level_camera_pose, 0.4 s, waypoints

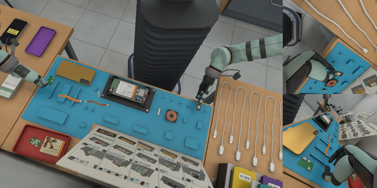R -346 675 295, 5 100 -3, 87 -5 -48, 4, tips 15 27 91, 15 51 92, 5 36 62. L 292 684 238, -45 6 -89, 5 -99 -9, 0, tips 14 -35 104, 15 -44 105, 5 -38 52. Base. Camera 724, 7 93 36, 100 -8 0
R414669324505600497587495452004t500500500i500500500m500500500 L573671309455506411505401491000t500500500i500500500m500500500 B500500500

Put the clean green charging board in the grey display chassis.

R414673330505600498595494469004 Lt502492497i501510496
